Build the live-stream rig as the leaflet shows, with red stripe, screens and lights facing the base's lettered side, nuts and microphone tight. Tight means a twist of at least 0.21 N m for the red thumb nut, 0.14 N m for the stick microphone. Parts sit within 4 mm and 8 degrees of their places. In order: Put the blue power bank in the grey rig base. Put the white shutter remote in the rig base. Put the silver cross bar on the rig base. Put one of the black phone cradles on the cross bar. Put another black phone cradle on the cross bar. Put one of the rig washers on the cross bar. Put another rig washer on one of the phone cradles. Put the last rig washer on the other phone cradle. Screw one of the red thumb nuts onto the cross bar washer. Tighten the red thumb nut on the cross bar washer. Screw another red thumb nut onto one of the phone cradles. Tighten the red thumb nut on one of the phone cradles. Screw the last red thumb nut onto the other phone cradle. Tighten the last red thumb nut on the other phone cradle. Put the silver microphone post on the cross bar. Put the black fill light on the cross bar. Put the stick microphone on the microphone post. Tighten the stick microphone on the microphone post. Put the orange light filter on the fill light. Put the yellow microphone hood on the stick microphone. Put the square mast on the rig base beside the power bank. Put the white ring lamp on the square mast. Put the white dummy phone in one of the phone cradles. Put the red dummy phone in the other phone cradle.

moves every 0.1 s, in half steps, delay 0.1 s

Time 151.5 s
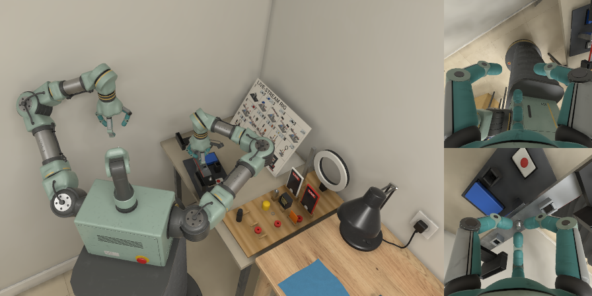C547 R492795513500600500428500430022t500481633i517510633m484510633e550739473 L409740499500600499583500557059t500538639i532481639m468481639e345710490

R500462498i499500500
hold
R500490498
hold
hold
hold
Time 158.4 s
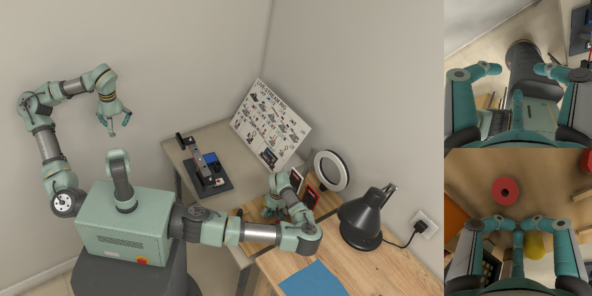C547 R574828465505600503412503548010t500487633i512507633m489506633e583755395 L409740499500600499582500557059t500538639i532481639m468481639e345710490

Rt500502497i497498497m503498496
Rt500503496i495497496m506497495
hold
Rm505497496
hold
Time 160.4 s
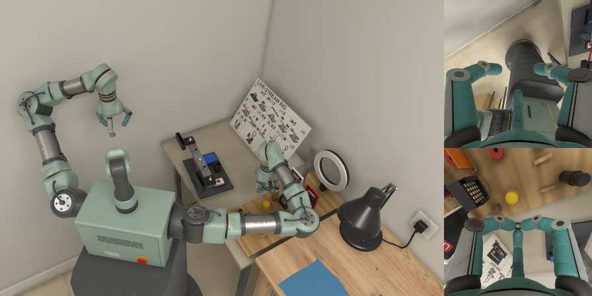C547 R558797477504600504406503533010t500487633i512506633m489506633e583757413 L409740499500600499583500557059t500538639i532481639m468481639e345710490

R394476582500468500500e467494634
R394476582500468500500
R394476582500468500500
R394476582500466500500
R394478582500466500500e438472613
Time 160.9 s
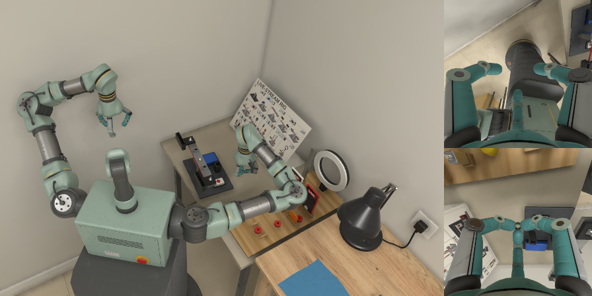C547 R536793495504600504400503509010t500487633i512506633m489506633e576756440 L409740499500600499583500556059t500538639i532481639m468481639e345710490

R394478582502466500500
R394476580502468502500
R394476580502468502500
R396476582500468502500
R396476582500466500500
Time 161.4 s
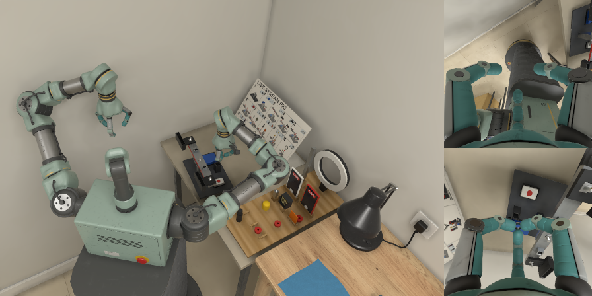C547 R514788513502600505401503485010t500487633i512506633m489506633e561750463 L409740499500600499582500557059t500538639i532481639m468481639e345710490

R396476582502466500500
R396476582502466500500
R396478580502468500500
R400480577502470500500
R413496567502474500500
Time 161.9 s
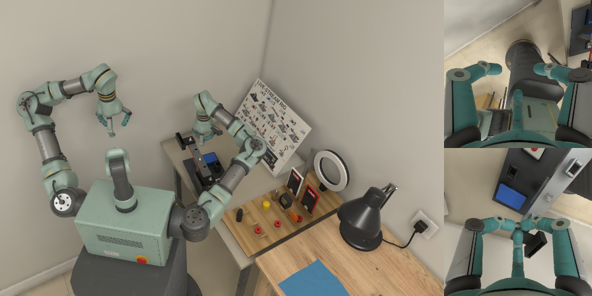C547 R492784531501600505408503461010t500487633i512506633m489506633e540744481 L409740499500600499582500557059t500538639i532481639m468481639e345710490

R433514552502478500500
R462530530
R483534511
R498526500
hold
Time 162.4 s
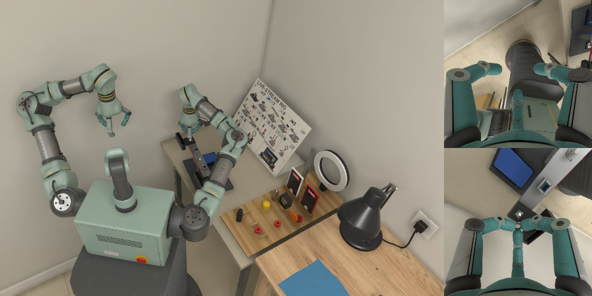C547 R479787542500600505414503448010t500487633i512506633m489506633e526744488 L408741499500600499583500557059t500538639i532481639m468481639e345710490

hold
hold
hold
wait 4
Rt500503499i494497496
hold
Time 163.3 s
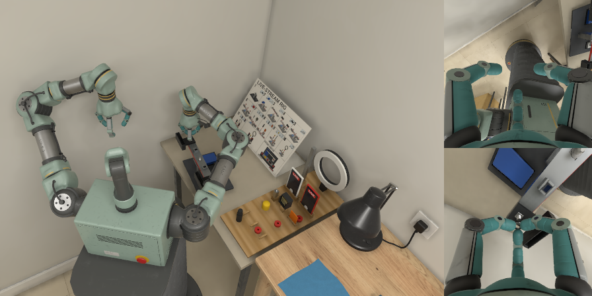C547 R479789542500600506414503448010t500487633i512506633m489506633e526745488 L409740499500600499582500557059t500538639i532481639m468481639e345710490

R502498496
hold
hold
hold
R502504496500494500500
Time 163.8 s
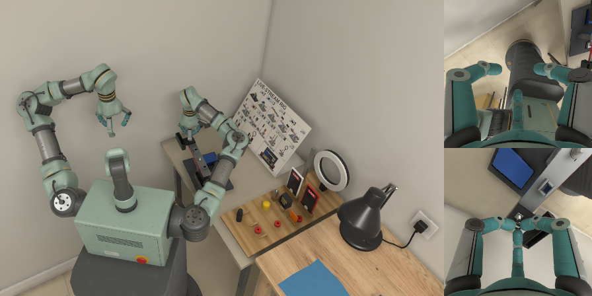C547 R479789541500600506414503448009t500487633i511506633m489506633e526745488 L409740499500600499582500557059t500538639i532481639m468481639e345710490

R504510494500490500500
R506514494500488500500
R506514494500490502500
R504510496500492502500
R500506498
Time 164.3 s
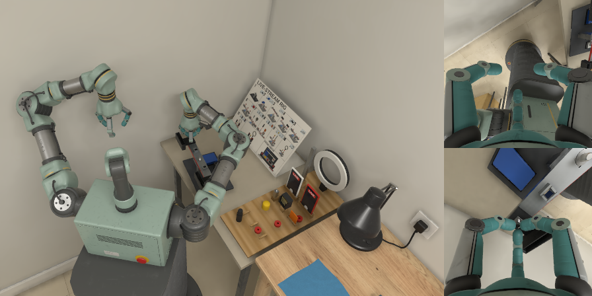C547 R479792541500600505418503443009t500487633i511506633m489506633e528747488 L409740499500600499583500557059t500538639i532481639m468481639e345710490

R498502498
R498502498
R498502498
R498502500
R500504498
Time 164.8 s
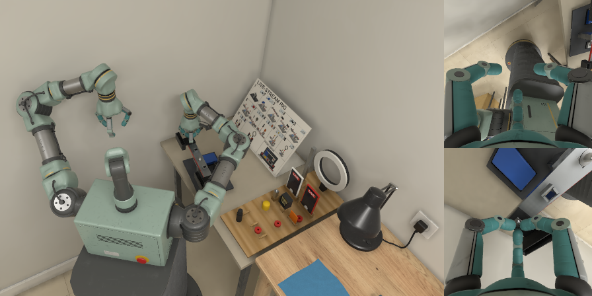C547 R479793541499600505419502442009t500487633i511506633m489506633e528748488 L409740499500600499583500557059t500538639i532481639m468481639e345710490

R502504498t500504497m505498497
hold
hold
hold
R502504496
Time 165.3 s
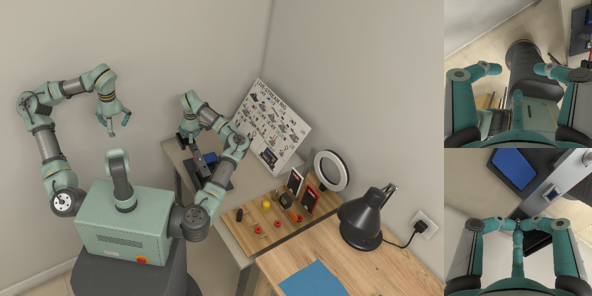C547 R479794541499600505419502442009t500487633i511506633m489506633e528748488 L408740499500600499582500557059t500538639i532481639m468481639e345710490

R502512496
hold
Rt500503498i496498497m505499497
Rt500501499i499499499m502499499
Rt500499500i501500500m499500500
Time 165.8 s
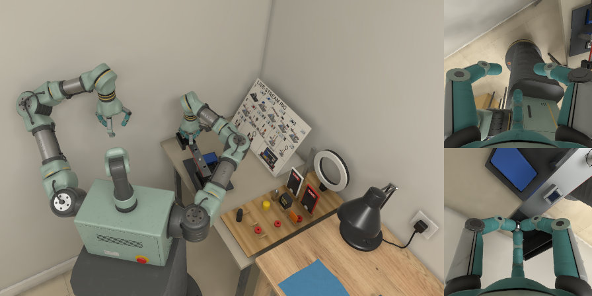C547 R479796541499600505419502442010t500487633i511506632m489506633e528750488 L408741499500600499582500557059t500538639i532481639m468481639e345710490

Rt500497500i502501500m498501500
Rt500496500i504502500m497502500
R500498498t500495500i504503500m495503500
hold
Rm498502499
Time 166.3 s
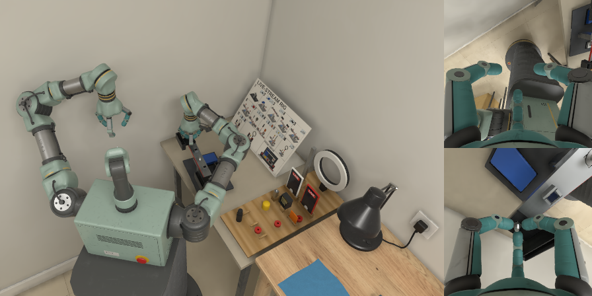C547 R479796541499600505419502442018t500482633i515508632m485508633e528750488 L409740499500600499583500556059t500538639i532481639m468481639e345710490

hold
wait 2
R500470498
R502440498
R504404496
R508386494i501500500e486428495
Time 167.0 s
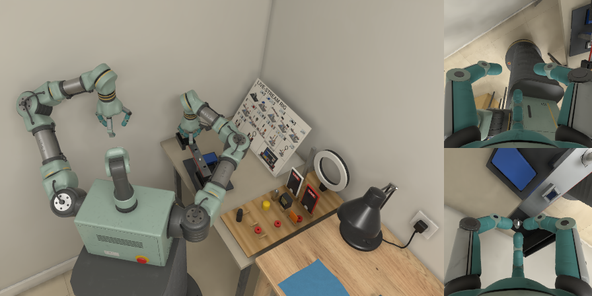C547 R479792541499600505419502442021t500481633i516509632m484510632e528747488 L409741499500600499582500557059t500538639i532481639m468481639e345710490

R525376487
R547380477500502500500
R576398468
R598420459498502502500
R616450452498502502500
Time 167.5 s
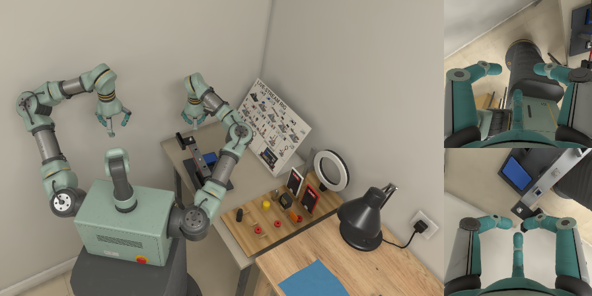C547 R486768538499600506418503443022t500481633i516509632m484510632e530731484 L408740499500600499583500556059t500538639i532481639m468481639e345710490

R625470447
R629486447498502500500
R629494445498502500500
R627498445496502500500
R627498445498502502500
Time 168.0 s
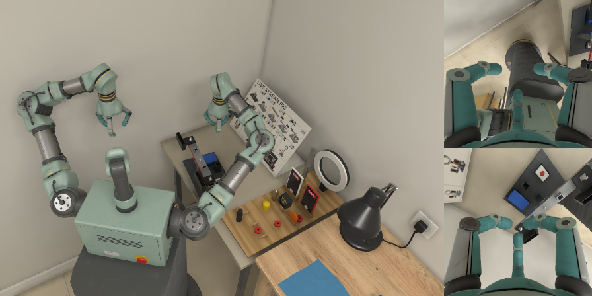C547 R511762528498600505417501444022t500481633i516509633m484510632e549727470 L409740499500600499583500557059t500538639i532481639m468481639e345710490

R627496447498502502500
R627498447e561510433
R627498447498502500500
R627498445498502500500
R627498447498502500500
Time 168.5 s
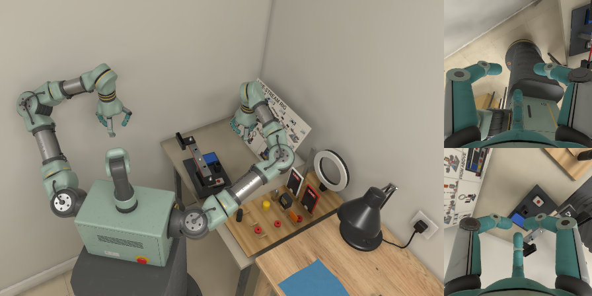C547 R539762517497600503417499445022t500481633i516509633m484510632e564728453 L409740499500600499582500557059t500538639i532481639m468481639e345710490

R627496445498502500500
R627498447498502500500
R627496447498502500500
R625498447498502500500
R625496445498502500500
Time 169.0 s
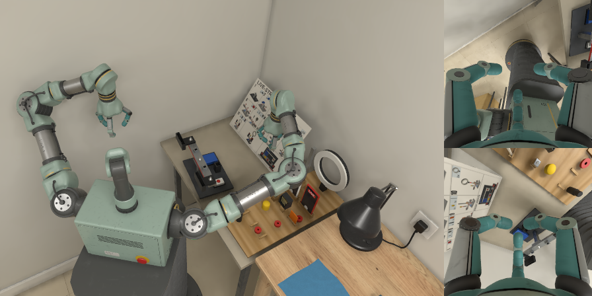C547 R567762506496600502416497446022t500481633i516509633m484510632e572728439 L409740499500600499583500557059t500538639i532481639m468481639e345710490

R625498445
R625500447498502500500
R623506447
R621516447498504500500
R612540452
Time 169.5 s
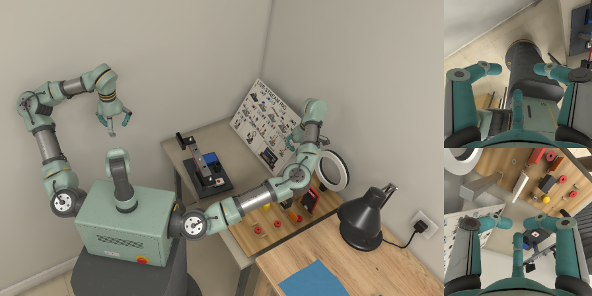C547 R594762495494600501415496447022t500481633i516509633m484510632e574727432 L409740499500600499583500556059t500538639i532481639m468481639e345710490

R598566457
R567596470
R537616482
R514628491
R502632496
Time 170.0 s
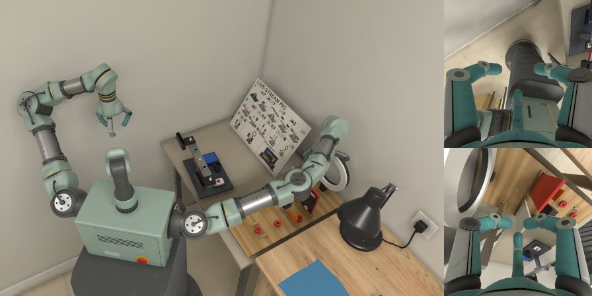C547 R613778488494600500415495448022t500481633i516509633m484510632e577735431 L409740499500600499583500557059t500538639i532481639m468481639e345710490

R498632496
R496630498
R496620496
R496606498
R498582496
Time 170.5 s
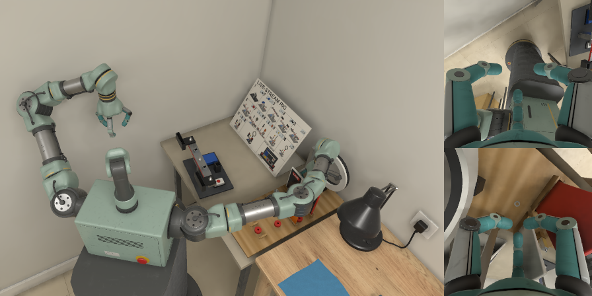C547 R613807487494600500415495448022t500481633i516509633m484510632e580749427 L409740499500600499583500557059t500538639i532481639m468481639e345710490

R498558498
R498530498
hold
R496500498
hold
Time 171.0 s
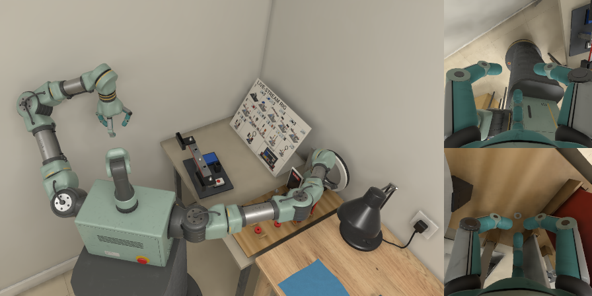C547 R614819487495600500414495448022t500481633i516509633m484510632e580754426 L409740499500600499583500557059t500538639i532481639m468481639e345710490

hold
hold
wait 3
R494494500
hold
hold
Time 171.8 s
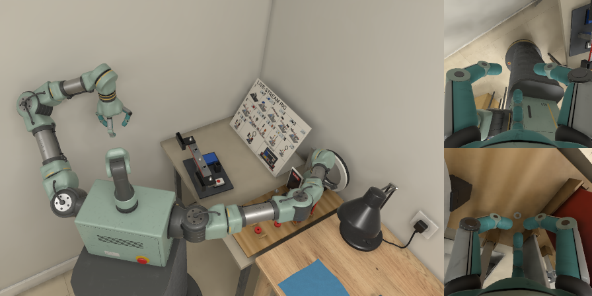C547 R613819487495600500414495448022t500481633i516509633m484510632e580754426 L409740499500600499583500557059t500538639i532481639m468481639e345710490

hold
hold
R498508498
R498520498
R498530498500502500500
R496532498
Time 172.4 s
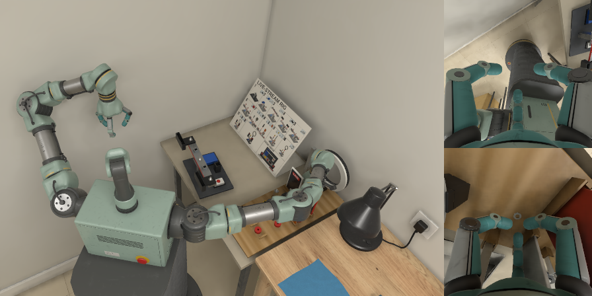C547 R613821487494600500414495448022t500481633i516509633m484510632e580755426 L409740499500600499583500557059t500538639i532481639m468481639e345710490

R496532496
R496526496
R498516498
R498506498
hold
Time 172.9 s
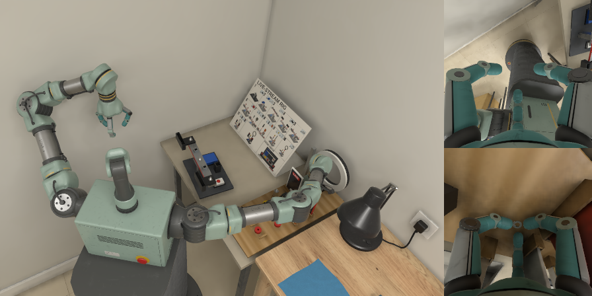C547 R613828487494600500414495449022t500481633i516509633m484510632e580757427 L409740499500600499583500556059t500538639i532481639m468481639e345710490

hold
Rt500505500i496498500m504497500
hold
Rt500505500i496498500m504497500
Rt500504500i496498500m504498500
Rt500504500i496498500m504498500
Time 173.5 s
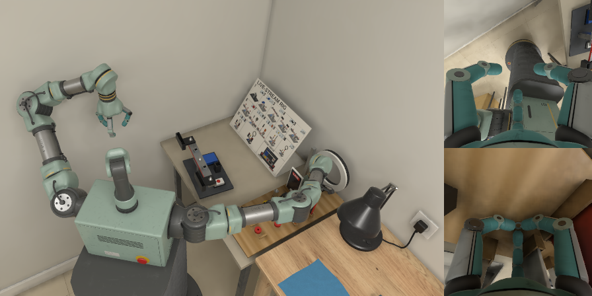C547 R613828487494600500414495449012t500487632i513507633m488507633e580758427 L409740499500600499582500557059t500538639i532481639m468481639e345710490

Rt500504500i496498500m504498500
Rt500501499i498499498m502499498
Rt500502497i495497495m505497495
hold
Ri495497496m505497496
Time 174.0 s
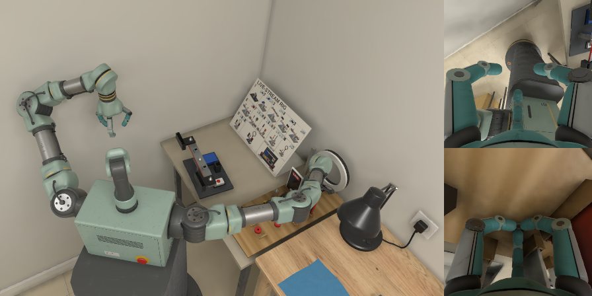C547 R613828487494600500414495449010t500488632i512506633m489506633e580758427 L409740499500600499583500557059t500538639i532481639m468481639e345710490

Ri495498497
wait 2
R498488498
R498478498
R498462498
R496444498
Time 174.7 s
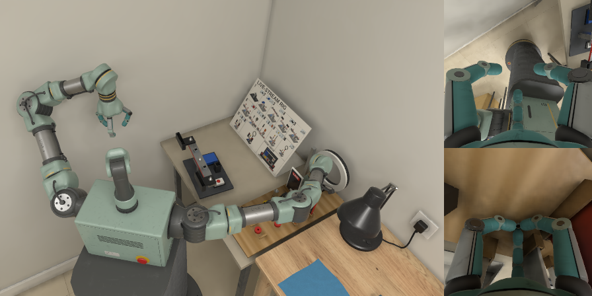C547 R613827487494600500414495449010t500487632i512506633m489506633e580757427 L409740499500600499583500556059t500538639i532481639m468481639e345710490

R498414498
R496386498
R498366498
R496358498498500500500
R498356500
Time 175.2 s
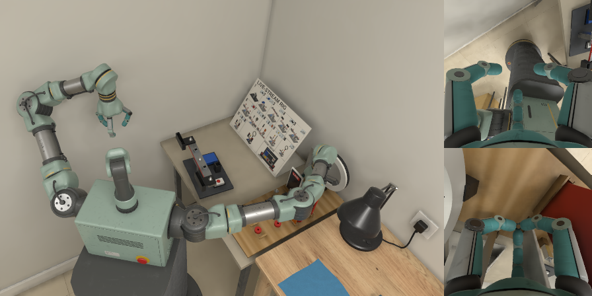C547 R613809487494600501414496449010t500487632i512506633m489506633e581750425 L409740499500600499582500557059t500538639i532481639m468481639e345710490

R496356500
R496356498
R492358496500498500500
R474370495500486498500
R450386497500474498500
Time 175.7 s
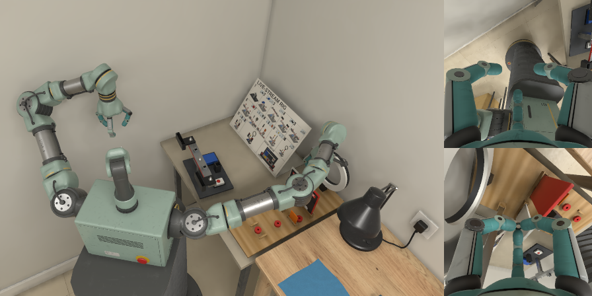C547 R613779487494600500414495449010t500487632i512506633m489506633e577736430 L409740499500600499582500557059t500538639i532481639m468481639e345710490

R424412496500462498500
R404438495500456500500
R392462494500452500500
R383478492500452500500
R379488492500452500500
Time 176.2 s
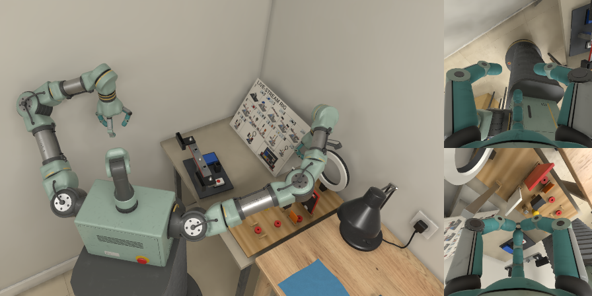C547 R598761487496600499430496429010t500487632i512506633m489506633e576727426 L409740499500600499583500557059t500538639i532481639m468481639e345710490

R377492492500452502500
R376496495498452502500
R376496495500452502500
R375498493500452500500
R375496493500452500500
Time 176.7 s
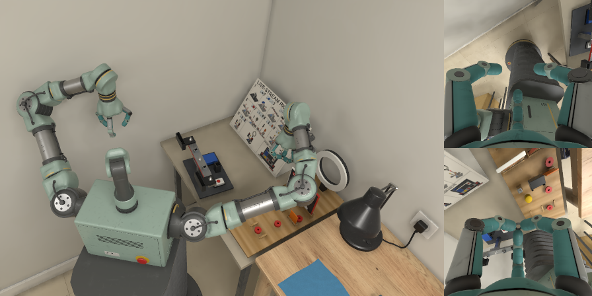C547 R572760486497600497459496409010t500487632i512506633m489506633e577728422 L409740499500600499583500557059t500538639i532481639m468481639e345710490

R375496493500452500500
R376496495500452502500
R376498495500452502500
R376498495498452502500
R377498492498452502500
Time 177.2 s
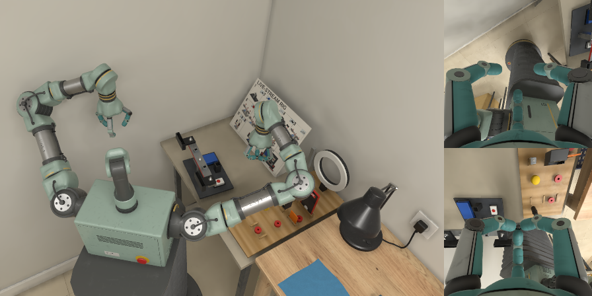C547 R546760485498600496494496400010t500487632i512506633m489506633e575727428 L409740499500600499583500557059t500538639i532481639m468481639e345710490

R379500492500452502500
R384508494500452502500i494499497m504496497
R390518494500452502500
R400536493500452502500
R412552495500452502500
